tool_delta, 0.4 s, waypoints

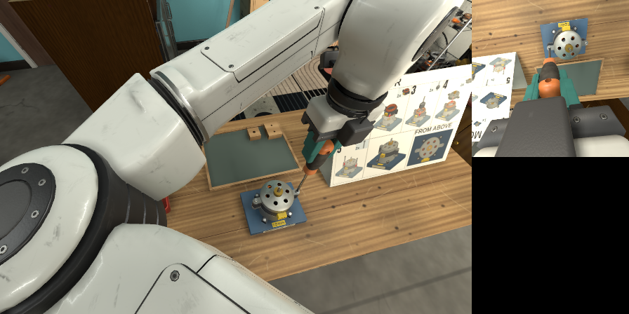R 156 315 228, -1 100 2, -96 0 -28, 31. Base. Head -12 56. Camera 577, 0 83 56, 100 0 0

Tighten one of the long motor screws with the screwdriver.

R500498499502500572469 B500500500 E500500
